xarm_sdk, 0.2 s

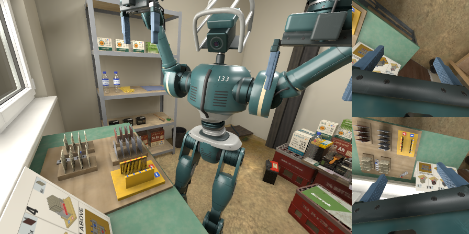R 402 -111 1393, 0 0 -100, 0 100 0, 110. L 372 309 1306, 0 0 -100, 0 100 0, 110. Base. Camera 755 288 1350, -76 -54 -36, -59 80 5
right.set_servo_cartesian([401.9, -110.8, 1393.1, 180.0, 0.0, 179.9])
right.set_gripper_position(850)
left.set_servo_cartesian([372.2, 309.2, 1306.0, 180.0, 0.0, -179.9])
left.set_gripper_position(850)
base.move(0.0, 0.0, 0.0)

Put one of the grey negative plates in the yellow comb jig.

right.set_servo_cartesian([397.9, -115.8, 1381.1, 180.0, 0.0, 177.4])
right.set_gripper_position(541)
left.set_servo_cartesian([372.0, 309.0, 1306.2, 180.0, 0.0, -179.9])
base.move(0.1, 0.0, 0.0)
